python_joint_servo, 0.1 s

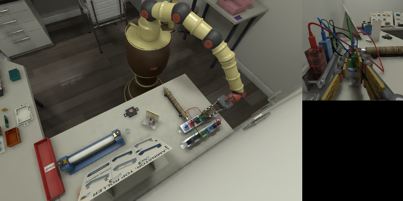R joints -38 73 21 42 -69 100 -41, 701 202 877, 27 -96 -12, -96 -27 1, 20. Torso joints 243. Base. Camera 966 -273 1757, -45 16 -88, 27 96 4
arm.servo_j([-0.664, 1.269, 0.368, 0.739, -1.205, 1.746, -0.715])
arm.gripper.move(0.020)
torso.move(0.243)
base.move(0.000, 0.000, 0.000)

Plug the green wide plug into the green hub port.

arm.servo_j([-0.696, 1.283, 0.345, 0.717, -1.183, 1.775, -0.735])
arm.gripper.move(0.029)
